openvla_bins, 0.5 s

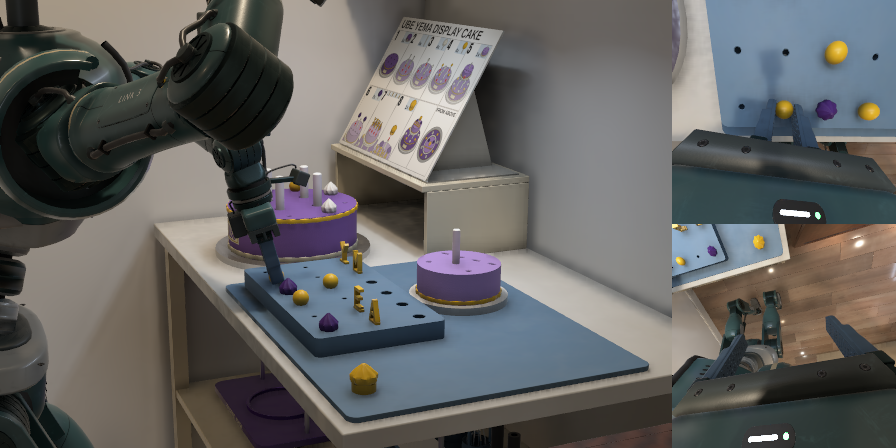R -101 -117 1161, 1 97 26, 36 24 -90, 110. L -97 77 1691, 26 92 30, 19 26 -95, 23. Base. Camera 557, -1 -97 -26

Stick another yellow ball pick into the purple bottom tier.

128 128 128 128 128 128 255 126 101 127 128 126 127 0 128 128 128
